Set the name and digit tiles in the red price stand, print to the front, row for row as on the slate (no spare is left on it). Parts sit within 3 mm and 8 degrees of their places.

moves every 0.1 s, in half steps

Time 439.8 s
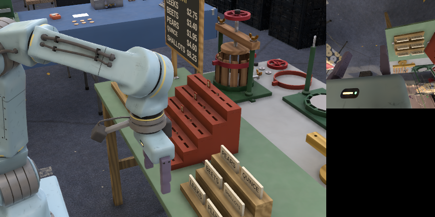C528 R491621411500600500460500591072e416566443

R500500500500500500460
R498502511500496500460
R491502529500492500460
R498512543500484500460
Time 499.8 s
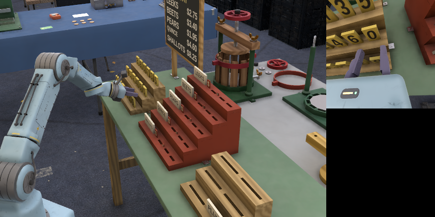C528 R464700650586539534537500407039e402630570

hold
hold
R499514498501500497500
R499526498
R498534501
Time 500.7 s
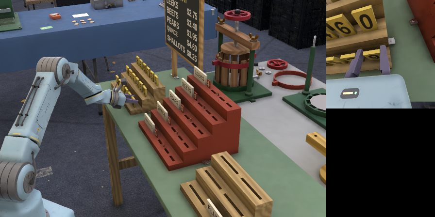C528 R464709650586537535538499408039e401636574

hold
hold
R500500500500500500460
hold
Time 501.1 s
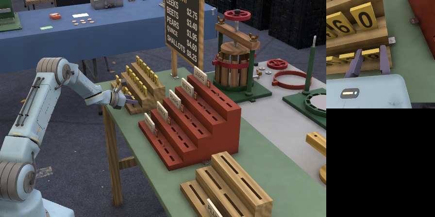C528 R464709650586537535538500407038e401636574

hold
hold
hold
hold
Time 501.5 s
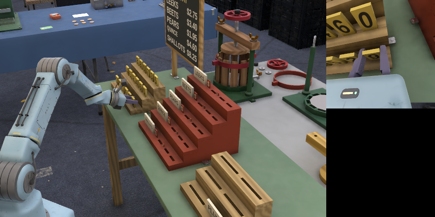C528 R464709650586537535538500407033e401636574

hold
hold
R500482500
R501462497
R503442490
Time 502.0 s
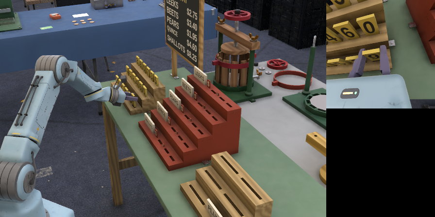C528 R464704650586537535538500407033e401634572

R509436478
R522430452
R535436429e517428444
R547448416e523434439
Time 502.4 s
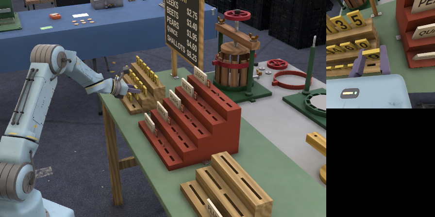C528 R470689638586537535538500408033e402620563

R556462415e525446443
R564472415
R568476413
R568480413
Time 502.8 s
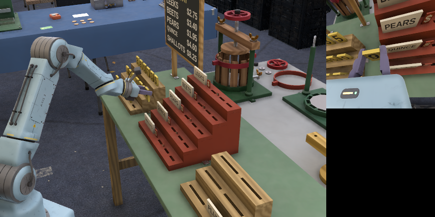C528 R484683620586537535538500407033e408610551

R569480413
R570480415
R568480415
R566480416
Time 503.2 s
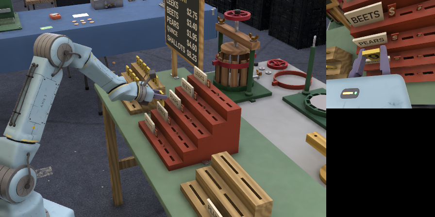C528 R497680603586537535538500407033e415604540

R568482415
R570484415
R573488416
R576496421
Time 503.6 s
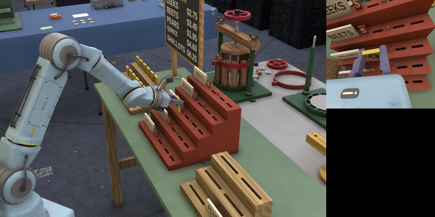C528 R515676583586537535538500407033e422601529

R576504425
R561516443e555512458
R546524461e563518449
R528524478e553516457
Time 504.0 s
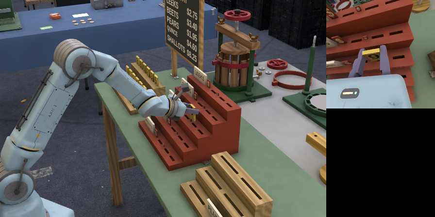C528 R526679572586537535538500407033e434603519

R511518490e531512474
R500510500e514506491
Re504502499
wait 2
R501502502
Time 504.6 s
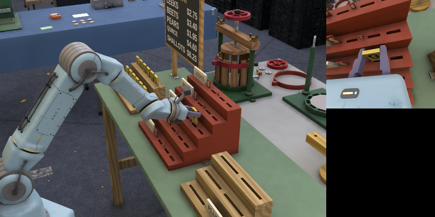C528 R528682571586537535538500407033e439605515

R501506502
R501510502
R498512501501502502500e509506497
R500512500e511506494
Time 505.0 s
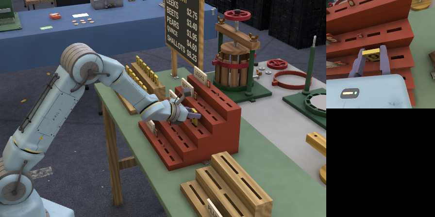C528 R527683571586538535537500407033e440606515

R500510500e513506494
R500510500e513506494
R500512500e514508491
R502512499e516510490
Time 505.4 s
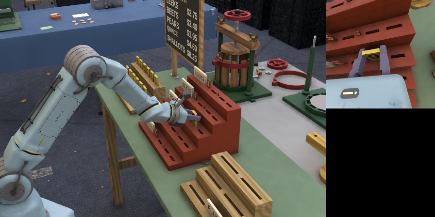C528 R527685571586538534537501407033e443607514

R502512499e516508490
R500510500e515508488
R500510500e513508489
hold
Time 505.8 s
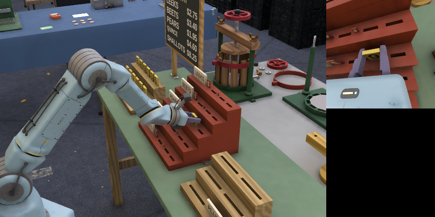C528 R528688571586538535537501407033e446609511

R500502500
hold
hold
R500502500500500500510
R500502500500500500506
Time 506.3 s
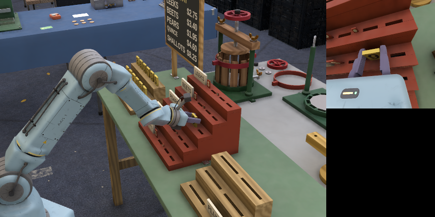C528 R528688571586538535537501407037e446609511

hold
hold
hold
hold
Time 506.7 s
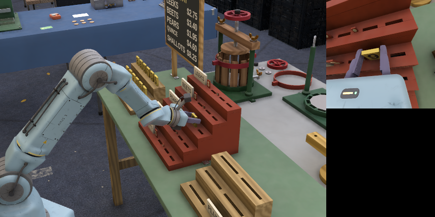C528 R528688571586538535537501407039e446609511

R500472500
R500446500
R492438513
R485452535
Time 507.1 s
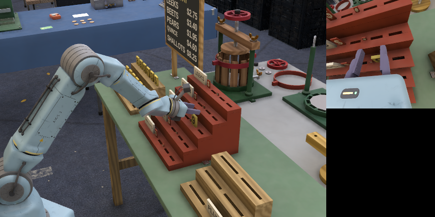C528 R527678573586538535537501407039e441605511

R466478560
R448504577
R438518585
R433522582
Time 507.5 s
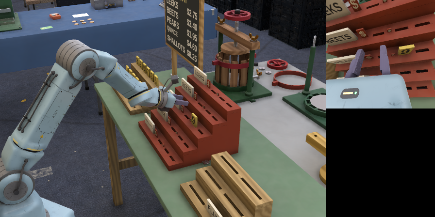C528 R515679590586538535537501407039e436605520

R432524580
R434524580
R433522582e485520554
R432522580
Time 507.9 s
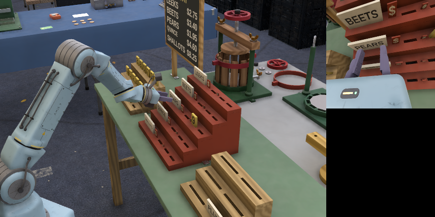C528 R500684607586538534537501407039e432608533

R432522580
R431522581499498498500
R432522580
R434522580
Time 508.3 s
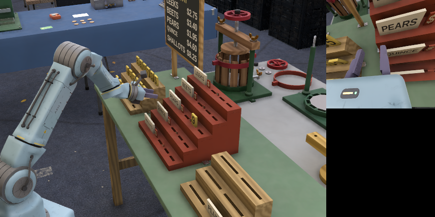C528 R485689625586537535538500407039e426614545

R433524582e475538557
R434524580e477542557
R435524582e473546558
R436522585
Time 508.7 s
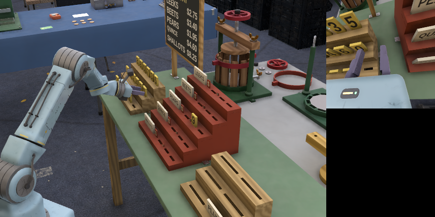C528 R471694643586537535538500407039e421623558

R443524585498500501500
R447526586
R456528574
R471526557
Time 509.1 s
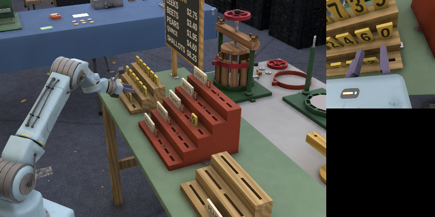C528 R460700659586538534537499407039e413636571

R486520532
R496514512
hold
hold
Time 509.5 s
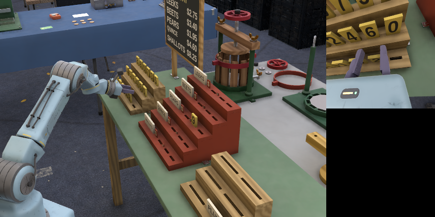C528 R459702662586538534537499407039e411641574

hold
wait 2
R500516500
R500530500e508518506
R499536503
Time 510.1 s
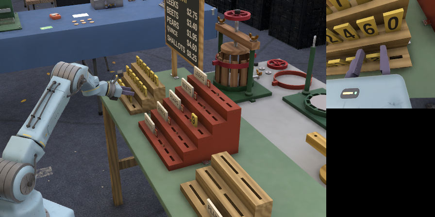C528 R459705662586538535538499407039e412643574

R499528503
R497516503
hold
hold
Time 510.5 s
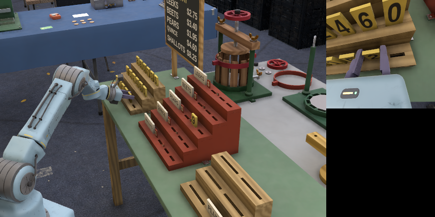C528 R459709662586538534537499407039e412646576

R500500500502500499461
hold
hold
hold
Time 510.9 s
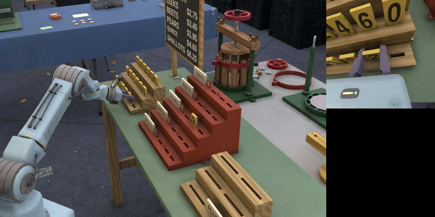C528 R459709662586537535537500407033e412646576

hold
hold
Re494498500
Re478494503
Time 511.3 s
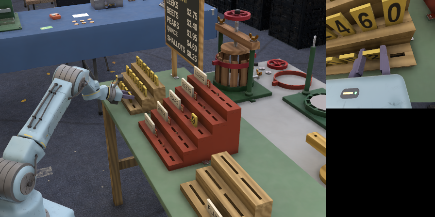C528 R459709662586537535537500407033e412646576

Re465494508
Re460494507
Re460496507
Re460498507
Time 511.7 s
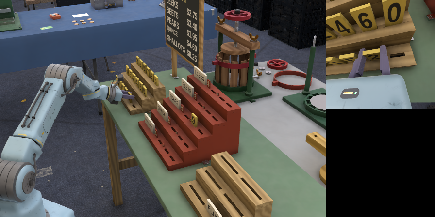C528 R459709662586537535537500407033e404645577

Re460500507
Re460500507
Re463504509
Re462506507
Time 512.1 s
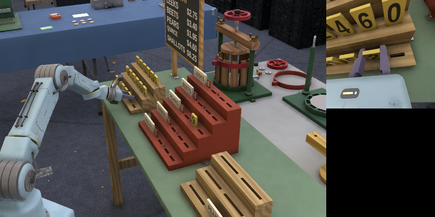C528 R459709662586537535537500407033e395645579

Re460508507
R498500501e462510507
Re462512507
Re464512506
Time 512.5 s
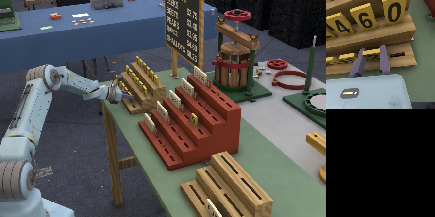C528 R459709662586537535537500407033e387647581

Re464514506
Re466516505
Re468518505
Re472518505
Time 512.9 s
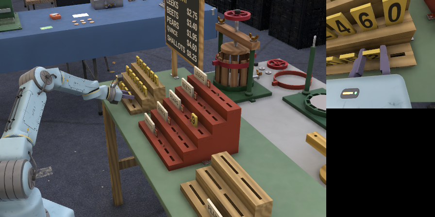C528 R459709662586537535537500407033e380651582

Re470520506
R500500500499500503500e472520505
Re473520503
Re478518503
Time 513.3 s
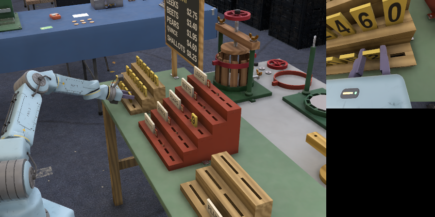C528 R459709662586538534537500407033e374655583

R498486501
R497466499
R497454484
R495454466
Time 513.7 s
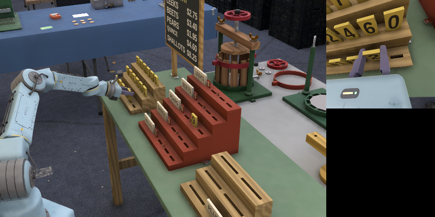C528 R459704662586538535537500407033e372651582

R496466438
R499488411
R510500399499500498500
R525500400
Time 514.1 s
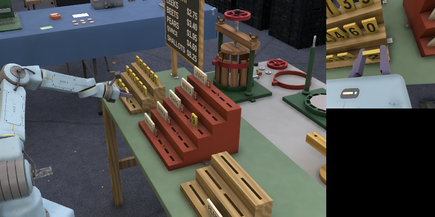C528 R459699644586538535538499408033e359646578

R536500401
R540498400
R538498402e470570510
R539498404
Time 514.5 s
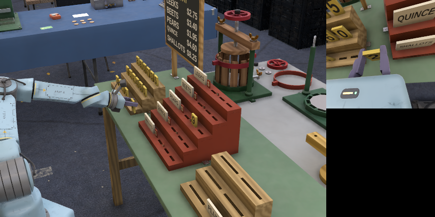C528 R467698622586537535538499407033e349659579

R541496403500500500500
R539496404
R541498403
R541498405
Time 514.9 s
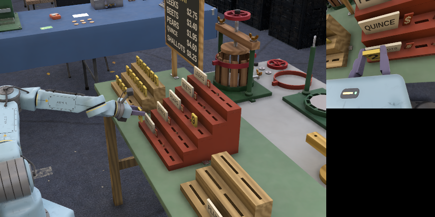C528 R476697601586537535538500407033e351669582

R543498405e549500515
R543500403e562494515
R546502406e568492515
R549504409499500503500e583496514
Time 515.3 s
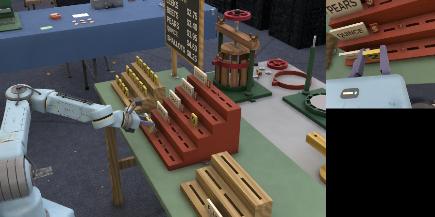C528 R484697583586537535538499407033e364668585

R557508413
R563512419
R556522436
R543530458
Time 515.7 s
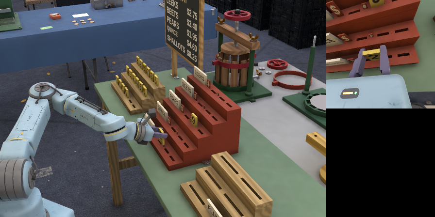C528 R498700563585539535538500407033e385668587

R523526481
R509516495
R499508498
hold
